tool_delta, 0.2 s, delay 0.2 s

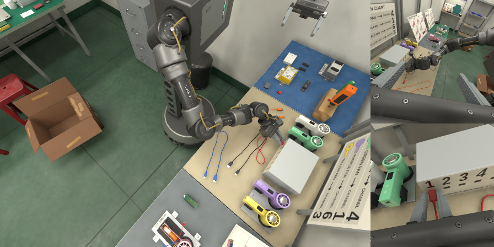R 462 838 318, 63 55 -55, -66 0 -76, 20. L 450 471 666, -48 39 -79, -86 -3 51, 110. Base. Camera 894, -2 89 45, 100 2 0

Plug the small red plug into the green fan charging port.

R500500495500500500509 L500501500 B500500500
